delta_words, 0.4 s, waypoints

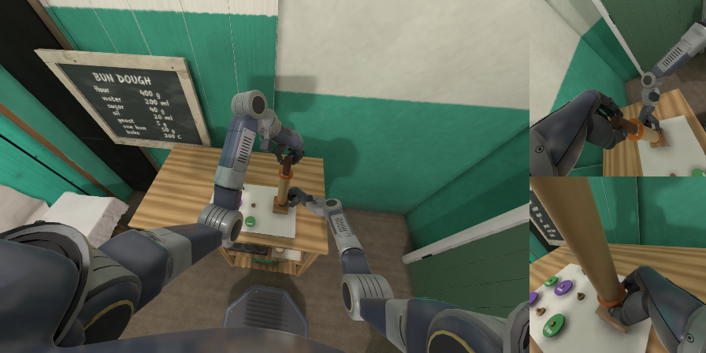R 81 766 415, -74 67 -3, -4 0 100, 11, tips 15 30 124, 15 65 125, 6 45 62, -10 43 56, -22 42 51. L 76 482 412, 0 100 0, -99 0 -14, 21, tips 16 -29 124, 21 -65 125, 4 -65 125, -12 -59 122, -28 -62 109. Base. Head 8 54. Camera 841, 0 81 59, 100 0 0

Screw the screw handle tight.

R right 0 tipaway 0 close 11t503536484i508463480m500499501r500499500l500500500 L left 3 cw 44 close 15t499491497i500507498m500504499r500500500 B500500500
